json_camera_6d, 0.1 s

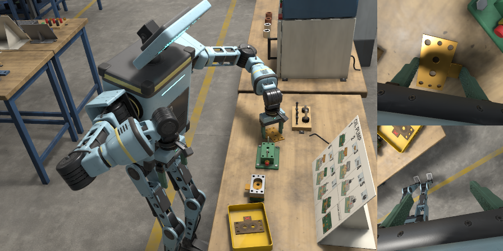R -47 155 1285, 11 80 59, -52 55 -65, 110. L 402 39 1881, 12 80 58, -95 26 -17, 78. Base. Camera 1196, -11 -80 -59
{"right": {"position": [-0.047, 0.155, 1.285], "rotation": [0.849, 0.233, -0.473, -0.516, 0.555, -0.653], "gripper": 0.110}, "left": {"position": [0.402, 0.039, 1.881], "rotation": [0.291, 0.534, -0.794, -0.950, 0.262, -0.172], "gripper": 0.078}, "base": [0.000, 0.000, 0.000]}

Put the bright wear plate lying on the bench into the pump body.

{"right": {"position": [-0.046, 0.155, 1.285], "rotation": [0.849, 0.233, -0.473, -0.516, 0.555, -0.653], "gripper": 0.110}, "left": {"position": [0.401, 0.030, 1.874], "rotation": [0.283, 0.536, -0.795, -0.952, 0.258, -0.165], "gripper": 0.068}, "base": [0.000, 0.000, 0.000]}
